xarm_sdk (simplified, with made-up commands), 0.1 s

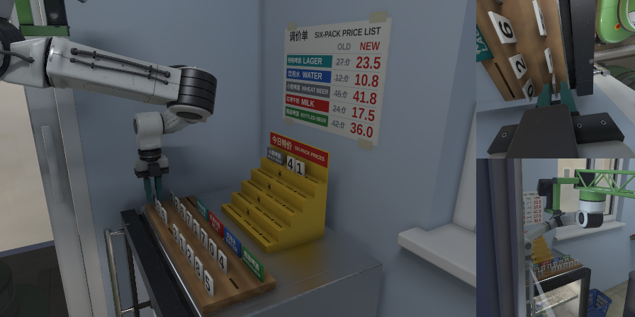R 633 258 62, 0 0 -100, -100 -6 0, 21. Base. Camera 490 -752 492, 37 88 -30, 92 -40 -1
arm.set_servo_cartesian([633.4, 257.9, 61.6, 180.0, -0.1, -86.5])
arm.set_gripper_position(186)
base.move(0.0, 0.0, 0.0)

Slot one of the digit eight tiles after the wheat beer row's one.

arm.set_servo_cartesian([633.6, 258.0, 52.2, 180.0, -0.2, -86.5])
arm.set_gripper_position(0)
base.move(0.1, 0.1, 0.0)
